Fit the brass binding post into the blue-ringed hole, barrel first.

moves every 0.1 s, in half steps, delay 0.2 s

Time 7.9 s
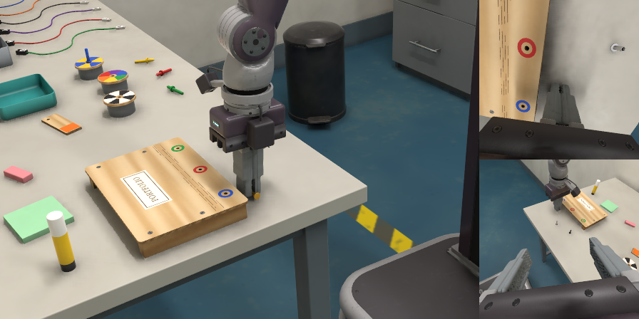C531 R500589539485558420404474499094e496487586 L490640458492600496585509552004e534527475

hold
hold
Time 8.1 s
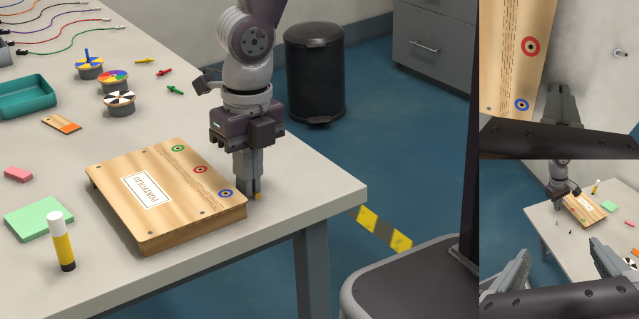C531 R500589539485558420404474499094e496487586 L490640458493600496582509556004e534527476

L502498499500500500515
hold
hold
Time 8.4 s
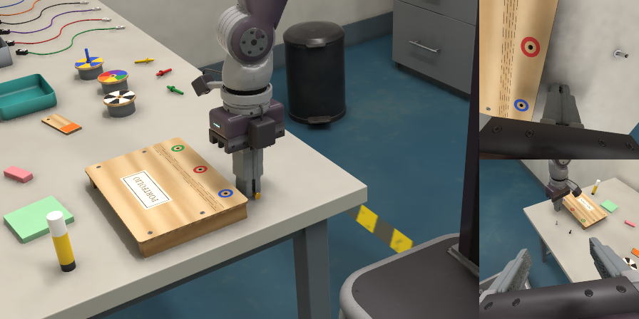C531 R500589539485558420404474499094e496487586 L490640458493600496582509556004e534527476

hold
L503498500
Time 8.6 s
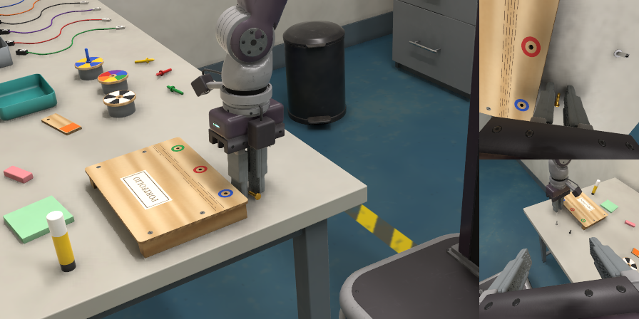C531 R500589539485558420404474499094e496487586 L490640458493600496582508556019e534527476

L505496496
L508494494
L513496484
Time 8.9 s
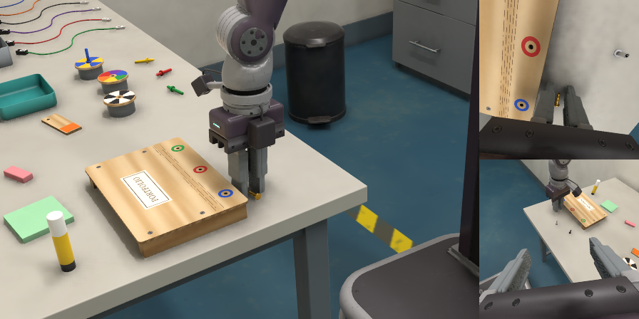C531 R500589539485558420404474499094e496487586 L490640458493600496582509556019e534527476

L517498477
L520498475
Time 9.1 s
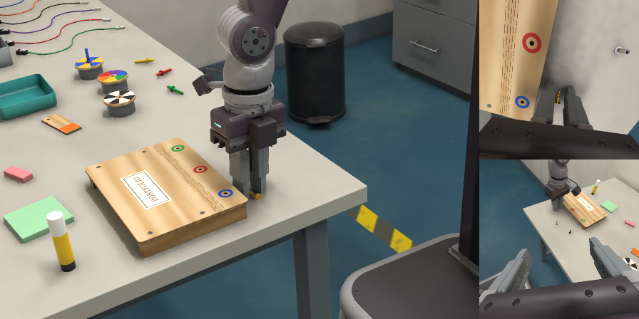C531 R500589539485558420404474499094e496487586 L491640457493600496582509556019e534527475

L519500476
L513502484
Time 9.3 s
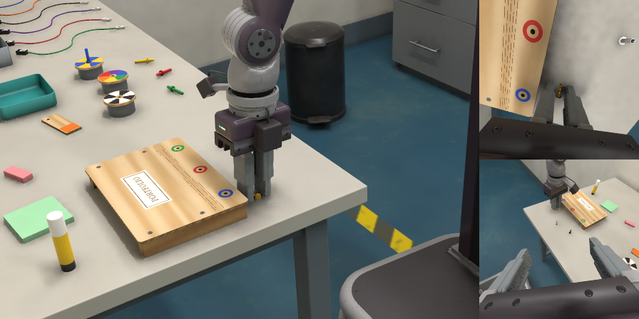C531 R500589539485558420404474499094e496487586 L493640453493600496582509556019e535526473

L508502491
hold
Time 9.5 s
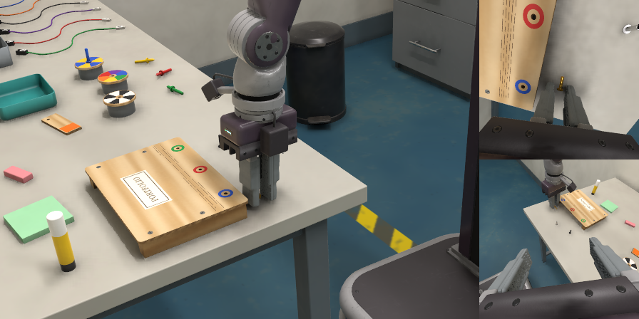C531 R500589539485558420404474499094e496487586 L495640452493600496582508556019e535526472

hold
hold
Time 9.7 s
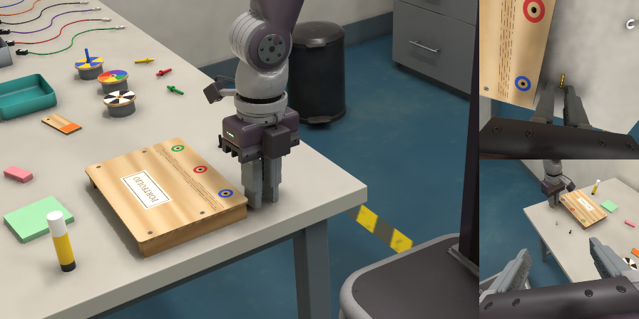C531 R500589539485558420404474499094e496487586 L495640451493600496582508556019e536526471

L503498500498500501496
hold
L503498500500500500496
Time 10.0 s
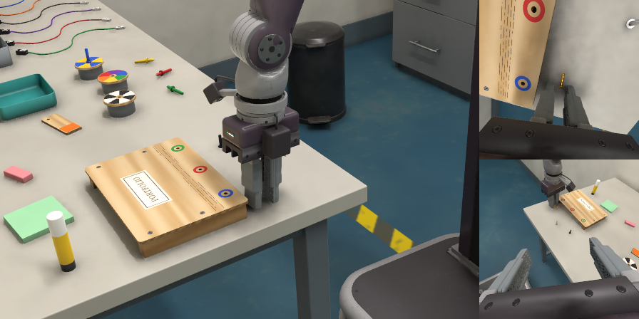C531 R500589539485558420404474499094e496487586 L495640451493600496582508556019e536526471

hold
L500498500501500502497
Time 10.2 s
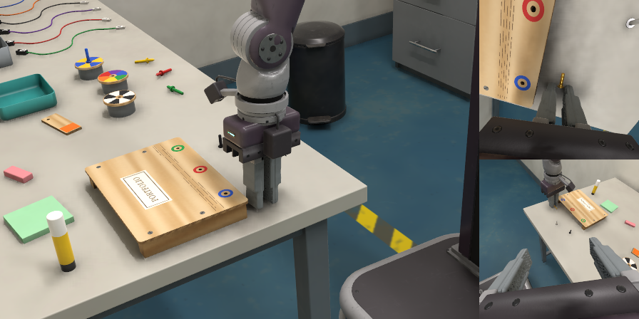C531 R500589539485558420404474499094e496487586 L495640451492600495582509556011e536526471

hold
L503498500500500500500
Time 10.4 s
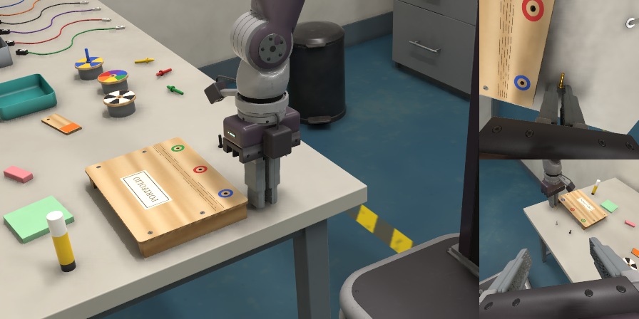C531 R500589539485558420404474499094e496487586 L495640451493600495582509556011e536526471

L503498500
L501496502500492500497
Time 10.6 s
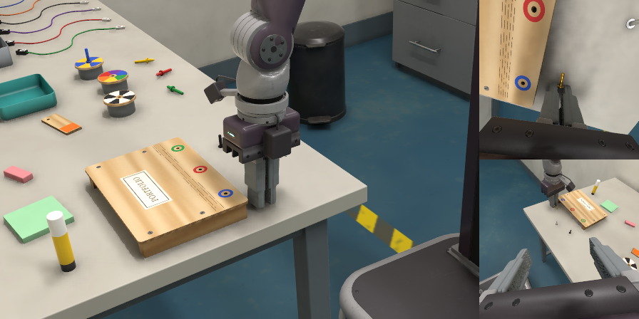C531 R500589539485558420404474499094e496487586 L495640451492600496582509556009e536526471

L501490502503480500506
L504486502506462500506
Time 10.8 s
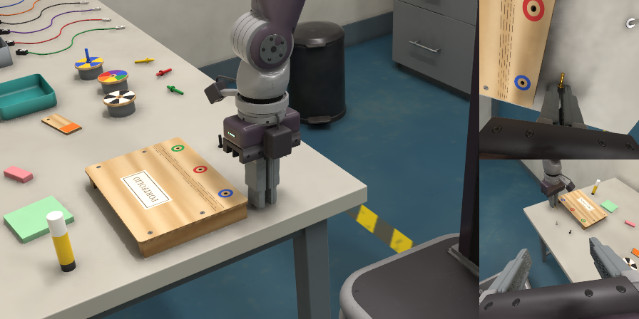C531 R500589539485558420404474499094e496487586 L495640451492600495582509556009e536526471

L505486503506442500500
L505486506506430500500
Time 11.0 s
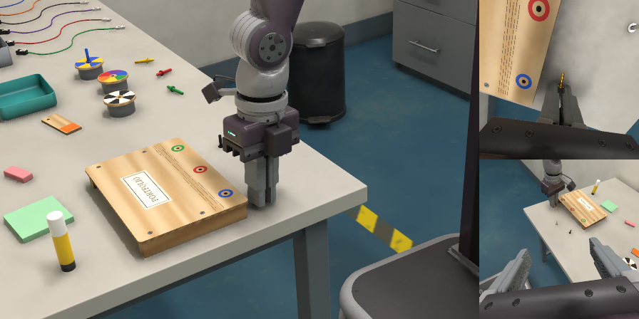C531 R500589539485558420404474499094e496487586 L495640451492600496578509562008e536525471

L504486507507428499500
L502490509507426499500
